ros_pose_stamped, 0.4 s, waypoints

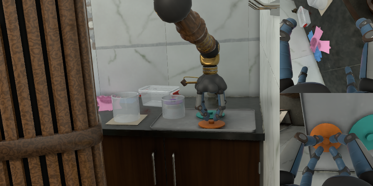R 189 -657 47, 0 0 -100, 32 -95 0, 31, tips 0 -25 179, 25 0 179, 0 25 179, -25 0 179. L 584 113 293, 4 -73 -68, -91 26 -32, 195, tips 0 110 179, 110 0 179, 0 -110 179, -110 0 179. Base. Camera -1054 -153 456, 96 -16 -21, -18 -98 -8
right_pose: {position: {x: 0.1891, y: -0.6569, z: 0.0472}, orientation: {x: -0.987, y: -0.161, z: 0.001, w: 0.002}}
right_gripper: {position: 0.0309}
right_thumb: {thumb_x: 0.0000, thumb_y: -0.0252, thumb_z: 0.1786}
right_index: {index_x: 0.0252, index_y: 0.0000, index_z: 0.1785}
right_middle: {middle_x: 0.0000, middle_y: 0.0254, middle_z: 0.1785}
right_ring: {ring_x: -0.0249, ring_y: -0.0002, ring_z: 0.1786}
left_pose: {position: {x: 0.5840, y: 0.1134, z: 0.2932}, orientation: {x: 0.503, y: -0.767, z: 0.343, w: 0.202}}
left_gripper: {position: 0.1954}
left_thumb: {thumb_x: 0.0000, thumb_y: 0.1098, thumb_z: 0.1788}
left_index: {index_x: 0.1099, index_y: 0.0000, index_z: 0.1788}
left_middle: {middle_x: 0.0000, middle_y: -0.1099, middle_z: 0.1788}
left_ring: {ring_x: -0.1099, ring_y: 0.0000, ring_z: 0.1788}
base: {forward: 0.0000, left: 0.0000, turn_left: 0.000}

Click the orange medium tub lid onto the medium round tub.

right_pose: {position: {x: 0.1881, y: -0.6561, z: 0.0298}, orientation: {x: -0.987, y: -0.161, z: 0.001, w: 0.001}}
right_gripper: {position: 0.0311}
right_thumb: {thumb_x: 0.0000, thumb_y: -0.0249, thumb_z: 0.1786}
right_index: {index_x: 0.0245, index_y: 0.0000, index_z: 0.1785}
right_middle: {middle_x: 0.0000, middle_y: 0.0251, middle_z: 0.1785}
right_ring: {ring_x: -0.0247, ring_y: -0.0002, ring_z: 0.1786}
left_pose: {position: {x: 0.5839, y: 0.1139, z: 0.2933}, orientation: {x: 0.503, y: -0.767, z: 0.344, w: 0.201}}
base: {forward: 0.0000, left: -0.0001, turn_left: 0.000}
